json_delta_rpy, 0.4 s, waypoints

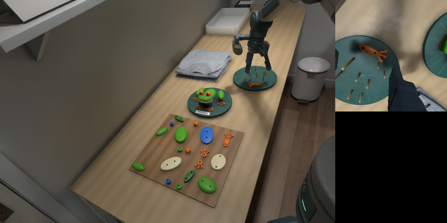R 387 -585 114, 13 5 -99, 94 31 14, 85. Base. Camera 336 397 748, 38 -65 -66, -92 -35 -18

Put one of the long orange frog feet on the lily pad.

{"arm": {"position": {"x": 1.0, "y": -0.2, "z": -5.5}, "rotation": {"roll": -0.3, "pitch": 0.0, "yaw": -9.6}}}
